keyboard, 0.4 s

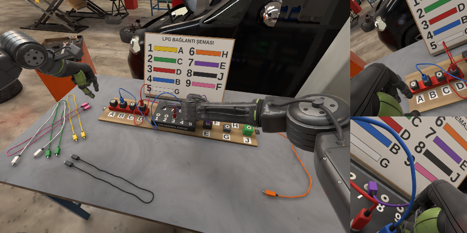R 71 496 525, 6 95 30, 20 -31 93, 0, tips 15 39 124, 16 56 125, 6 44 74, -10 41 66, -22 39 59. L -289 341 463, 17 99 0, -3 0 -100, 11, tips 15 -28 124, 16 -65 125, 6 -44 74, -10 -40 66, -22 -39 59. Base. Head 12 45. Camera 1379, 0 71 70, 100 0 0

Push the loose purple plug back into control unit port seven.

R> a1 w31 thumb 0 -1 0
